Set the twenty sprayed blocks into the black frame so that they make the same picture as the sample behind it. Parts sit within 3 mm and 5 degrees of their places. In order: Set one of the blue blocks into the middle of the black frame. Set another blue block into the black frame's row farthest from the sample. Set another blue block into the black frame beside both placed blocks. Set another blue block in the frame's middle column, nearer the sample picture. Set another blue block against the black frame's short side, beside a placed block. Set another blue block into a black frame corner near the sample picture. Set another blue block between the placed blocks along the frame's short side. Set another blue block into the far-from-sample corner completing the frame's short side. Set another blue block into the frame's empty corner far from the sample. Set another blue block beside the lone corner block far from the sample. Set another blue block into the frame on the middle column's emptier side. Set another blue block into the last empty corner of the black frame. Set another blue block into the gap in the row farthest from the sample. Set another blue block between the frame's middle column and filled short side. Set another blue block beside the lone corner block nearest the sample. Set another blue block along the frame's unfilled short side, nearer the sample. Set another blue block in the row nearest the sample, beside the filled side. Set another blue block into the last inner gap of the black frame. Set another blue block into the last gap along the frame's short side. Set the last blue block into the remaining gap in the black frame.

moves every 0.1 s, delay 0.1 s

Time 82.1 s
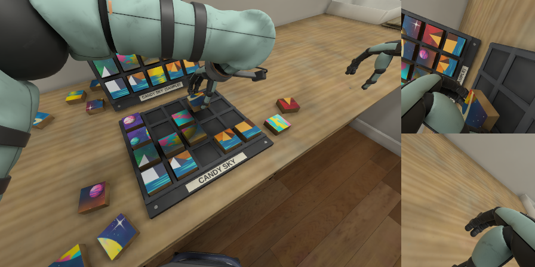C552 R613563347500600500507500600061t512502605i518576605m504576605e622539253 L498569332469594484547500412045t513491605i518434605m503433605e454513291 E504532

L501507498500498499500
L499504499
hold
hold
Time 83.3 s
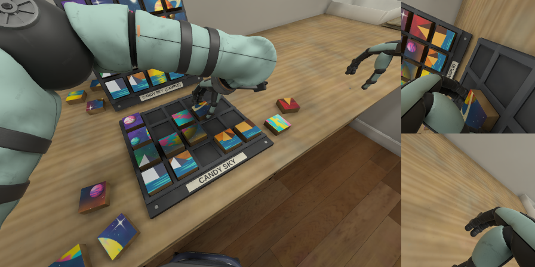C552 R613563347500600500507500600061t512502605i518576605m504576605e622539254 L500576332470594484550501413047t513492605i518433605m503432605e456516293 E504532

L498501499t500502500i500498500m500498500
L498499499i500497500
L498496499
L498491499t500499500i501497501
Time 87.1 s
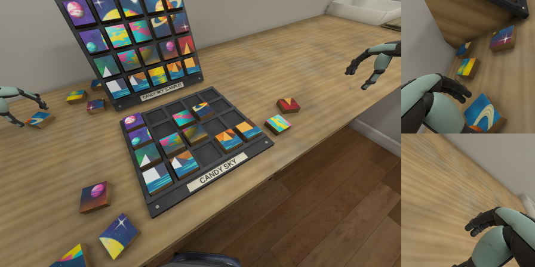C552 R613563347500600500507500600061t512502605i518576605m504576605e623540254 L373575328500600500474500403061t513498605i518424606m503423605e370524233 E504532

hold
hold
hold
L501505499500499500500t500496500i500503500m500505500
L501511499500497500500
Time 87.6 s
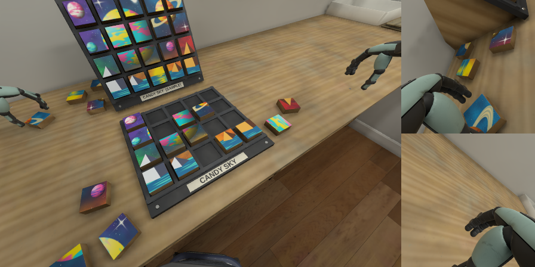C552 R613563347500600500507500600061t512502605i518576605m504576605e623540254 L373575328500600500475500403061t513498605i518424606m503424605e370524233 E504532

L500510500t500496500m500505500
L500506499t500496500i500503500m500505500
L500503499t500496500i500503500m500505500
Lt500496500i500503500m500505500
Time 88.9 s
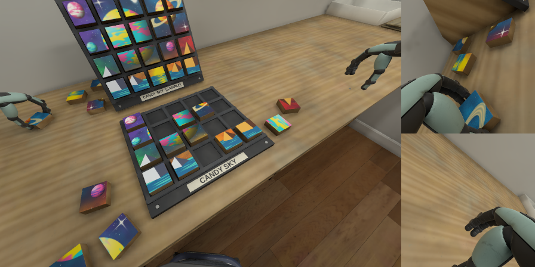C552 R613563347500600500507500600061t512502605i518576605m504576605e623539254 L373579328500600500477500403046t513491604i517433605m503432605e370524233 E504532

L509475498500502500500t501484498i500513498m500508499
L518474496500505500500
L529476495500508500500t501483498
L542482494500510500500
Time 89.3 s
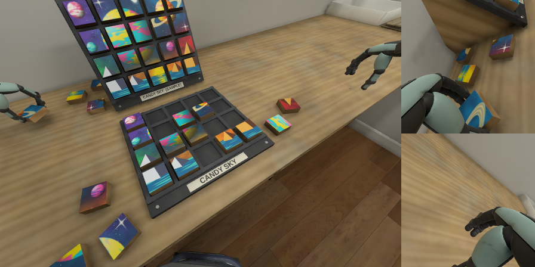C552 R613563347500600500507500600061t512502605i518576605m504576605e623540254 L377570328500600500473500404045t513491605i518434605m503433605e370523232 E504532

L552488494500512500500
L559493495500511500500
L562497496500510499500
L563499497500508499500
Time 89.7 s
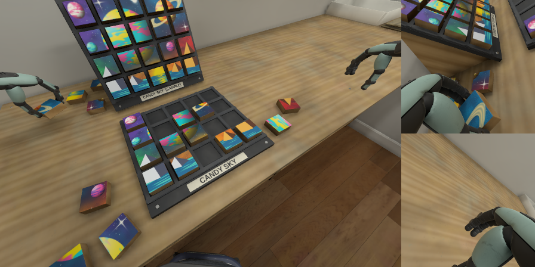C552 R613563347500600500507500600061t512502605i518576605m504576605e623540254 L402565326499600500456500410045t513491605i518434605m503434605e370523236 E504532

L563499499500505499500
L562499501
L562499503500499499500e513503541
L562498506500496499500e519501547
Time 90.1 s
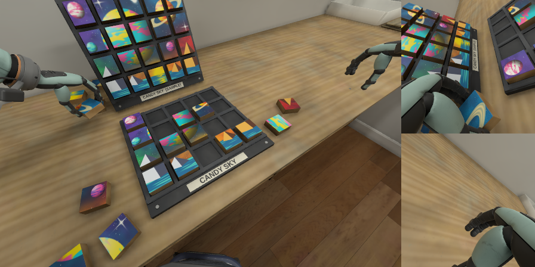C552 R613563347500600500507500600061t512502605i518576605m504576605e623540254 L430565326500600500451500413045t513491605i518434605m503434605e374524250 E504532

L562498509500493500500e525500551
L561499511500489500500
L560499513501486499500
L559498516501482499500
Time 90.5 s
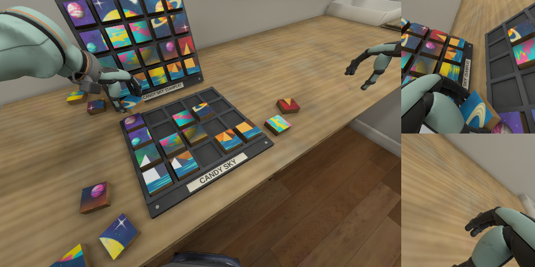C552 R613563347500600500507500600061t512502605i518576605m504576605e623540254 L454566330499600499461499408045t513491605i518434605m503434605e383524267 E504532

L559498519500478499500
L557498522500474499500
L555499524501471500500t500482498i500511499
L552501526501468500500
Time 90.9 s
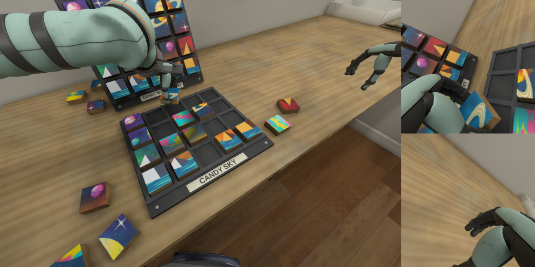C552 R613563347500600500507500600061t512502605i518576605m504576605e623539253 L483565340500600499497499400045t513491605i518434605m503434605e417519290 E504532

L547503527501467500500
L537505523501472500500
L525508517501478500500
L513510511501485499500
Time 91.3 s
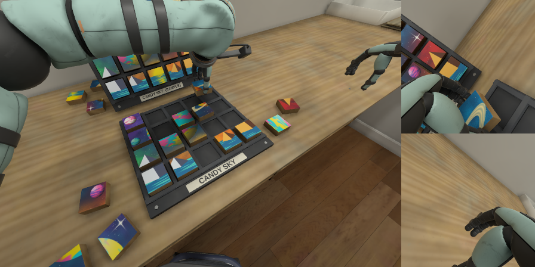C552 R613563347500600500507500600061t512502605i518576605m504576605e622539253 L502568351499600499540500409045t512491605i518434605m503434605e447519295 E504532

L505511506501492499500
L501509502
L499505500
L499502499
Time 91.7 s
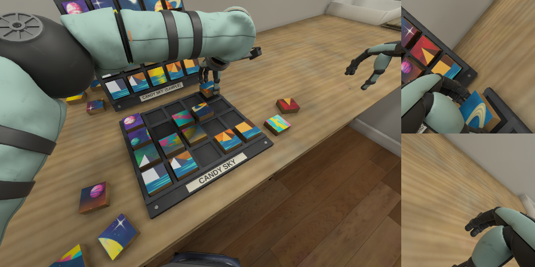C552 R613563347500600500507500600061t512502605i518576605m504576605e623539253 L506572354499600500550500413045t512491605i518434605m503434605e452521295 E504532

hold
L498499498
hold
hold
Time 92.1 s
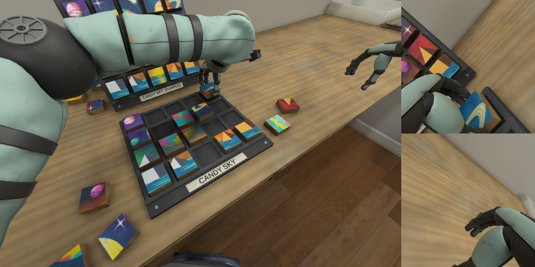C552 R613563347500600500507500600061t512502605i518576605m504576605e623539253 L505573354500600500550500413045t512491605i518434605m503434605e452521295 E504532

hold
L499498499500499500500
L499500499
L498503500
L497505501
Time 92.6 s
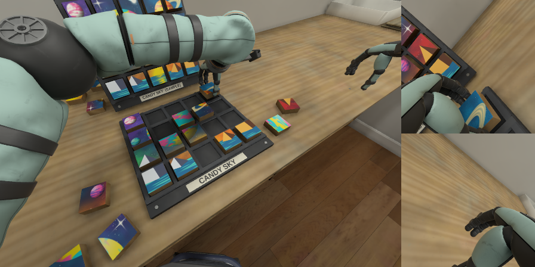C552 R613563347500600500507500600061t512502605i518576605m504576605e623539253 L505574354500600500551500414045t512491605i518434605m503434605e452522295 E504532

L498506500
L499505499t500491499i500506499m500503499
L499502499t501500500i500501500m500501500
L499500498t500501500i500499500m500499500
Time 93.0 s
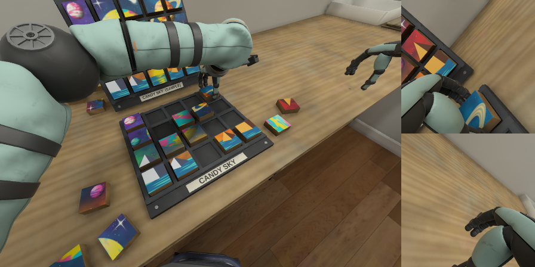C552 R613563347500600500507500600061t512502605i518576605m504576605e623539253 L505576354500600500551500414045t512491605i518434605m503433605e452523296 E504532

Lt500501500i500498500m500498500
L499499499t500501500i500498500m500498500
L499498499t500502500i500498500m500498500
L498495499m500498500
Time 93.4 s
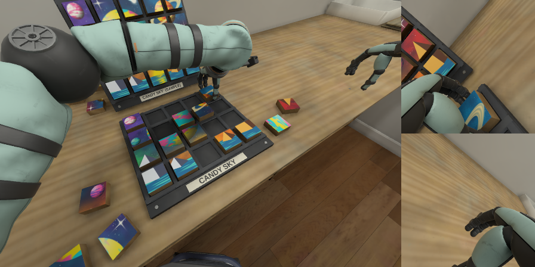C552 R613563347500600500507500600061t512502605i518576605m504576605e623539253 L505577354500600500551500414050t512494604i518431605m503431605e452524296 E504532

L498491499t501500500m500498500
L499487499t500498500i500498500
L499483498t500498500i500499500
L498482497
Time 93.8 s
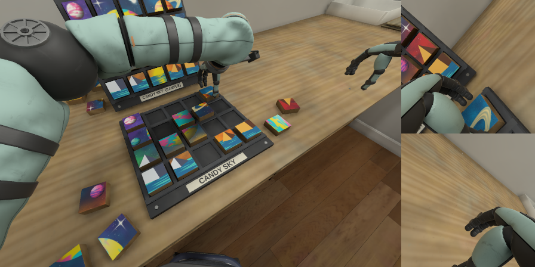C552 R613563347500600500507500600061t512502605i518576605m504576605e623539253 L505572354500600500551500414051t512493604i518429605m503429605e452521295 E504532

L495483496
L487485492500501500500t500505500i500494500m500494500
L477488487
L465492481500501500500e462485496
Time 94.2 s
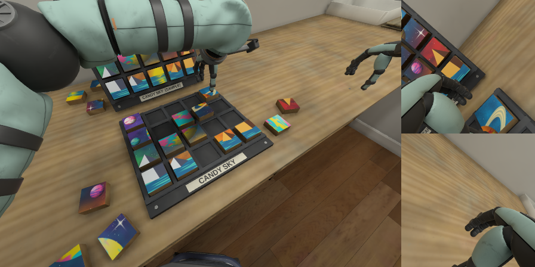C552 R613563347500600500507500600061t512502605i518576605m504576605e622539253 L500566351500600500550500413059t512496605i518425606m503425605e445516294 E504532

L455495475500502500500
L447498471
L443499470499502500500
L441499471499502500500
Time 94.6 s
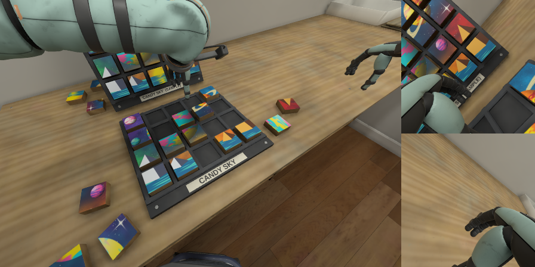C552 R613563347500600500507500600061t512502605i518576605m504576605e623539253 L478565340500600501547501412062t512498605i518424605m503423605e421511288 E504532

L439499472499502501500
L439499474499502501500
L439499476499503500500
L437498478499503500500
